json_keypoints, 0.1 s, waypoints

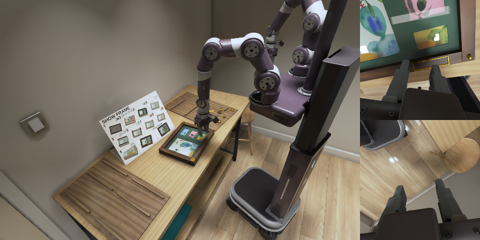R 314 -268 317, 1 0 -100, 98 -18 1, 50. L 307 352 98, 1 1 -100, -6 -100 -1, 36. Base. Camera -336 969 870, 65 -46 -60, -63 -77 -9
{"right": {"points": [313.2, -267.9, 437.1, 279.4, -261.5, 316.9, 348.7, -274.1, 317.4]}, "left": {"points": [306.4, 351.2, 217.7, 305.6, 324.4, 97.5, 308.8, 379.9, 98.0]}, "base": [0.0, 0.0, 0.000]}

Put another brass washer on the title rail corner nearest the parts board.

{"right": {"points": [313.4, -268.5, 436.9, 279.7, -261.8, 316.7, 349.0, -274.4, 317.2]}, "left": {"points": [342.6, 281.8, 216.9, 339.7, 254.4, 96.8, 346.8, 309.6, 97.0]}, "base": [-0.7, 0.4, 0.000]}
